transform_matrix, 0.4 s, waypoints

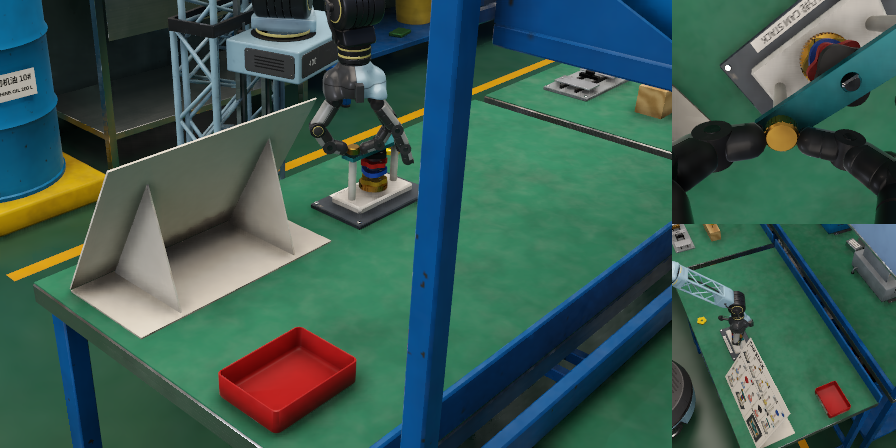R 501 -478 976, 3 1 -100, 81 58 3, 22, tips 0 -25 157, 30 95 177, 0 20 160, -30 95 176. Base. Camera 1174 -1846 1640, -41 78 -47, 88 47 2
matrix: -0.585 0.811 0.028 0.501 0.811 0.585 0.014 -0.478 -0.005 0.031 -1.000 0.976; gripper: 0.022; thumb: 0.000 -0.025 0.157; index: 0.030 0.095 0.177; middle: 0.000 0.020 0.160; ring: -0.030 0.095 0.176
base: 0.000 0.000 0.000

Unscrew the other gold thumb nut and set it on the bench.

matrix: 0.057 0.998 0.031 0.499 0.998 -0.056 -0.006 -0.479 -0.004 0.031 -1.000 0.976; gripper: 0.029; thumb: 0.000 -0.029 0.157; index: 0.030 0.095 0.176; middle: 0.000 0.023 0.159
